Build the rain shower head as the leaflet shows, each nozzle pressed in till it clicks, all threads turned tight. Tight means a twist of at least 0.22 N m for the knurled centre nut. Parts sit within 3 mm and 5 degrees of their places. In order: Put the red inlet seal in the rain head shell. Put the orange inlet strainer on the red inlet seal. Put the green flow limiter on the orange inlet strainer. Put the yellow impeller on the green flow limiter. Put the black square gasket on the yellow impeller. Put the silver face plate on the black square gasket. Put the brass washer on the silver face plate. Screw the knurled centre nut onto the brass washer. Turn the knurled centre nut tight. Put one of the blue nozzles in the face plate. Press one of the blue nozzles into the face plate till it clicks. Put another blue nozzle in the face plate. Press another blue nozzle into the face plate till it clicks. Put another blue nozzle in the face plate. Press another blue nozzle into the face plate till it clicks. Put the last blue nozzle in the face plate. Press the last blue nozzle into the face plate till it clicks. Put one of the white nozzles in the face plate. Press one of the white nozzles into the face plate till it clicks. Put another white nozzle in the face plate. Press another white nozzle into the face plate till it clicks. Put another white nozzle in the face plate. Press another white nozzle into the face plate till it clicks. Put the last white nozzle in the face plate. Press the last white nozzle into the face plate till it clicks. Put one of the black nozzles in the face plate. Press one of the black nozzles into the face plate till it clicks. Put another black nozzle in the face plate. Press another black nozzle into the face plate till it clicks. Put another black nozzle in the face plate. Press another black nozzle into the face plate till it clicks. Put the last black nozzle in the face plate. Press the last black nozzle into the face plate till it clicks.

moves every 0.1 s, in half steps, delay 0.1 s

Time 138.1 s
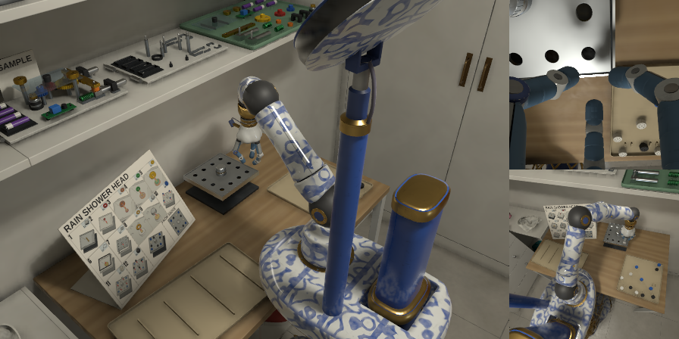C536 R493743603500600500597500525032t500476646i520512646m480512647e499644530

R602518503500510500500i501500500
R602520503498510499500
R600520504498510499500
R600520504501510498500
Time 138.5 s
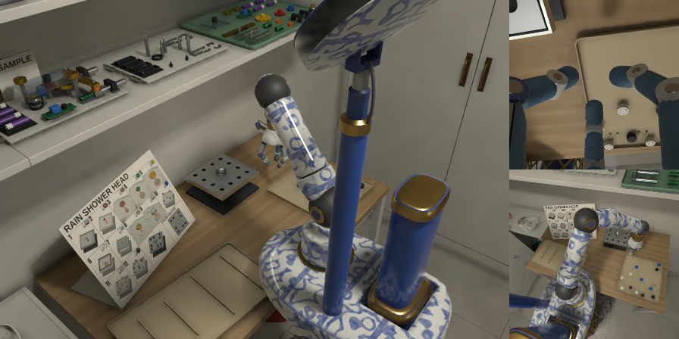C536 R516748604499600500599501517032t500476647i521512647m479512647e507642534

R600520504501510498500
R602520503500510500500
R603520504500510500500
R602520503500510500500
